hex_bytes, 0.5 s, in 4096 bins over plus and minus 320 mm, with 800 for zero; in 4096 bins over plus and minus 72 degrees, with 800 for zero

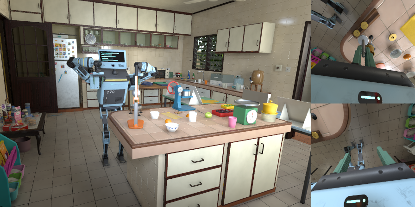R -613 281 2241, 1 100 0, -91 1 -42, 79. L -190 287 2325, 0 100 1, 83 1 -56, 11. Base. Camera 603, 1 21 98, 100 -3 0

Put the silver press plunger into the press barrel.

8008008008008008004825E4981827800800800F0D800800800
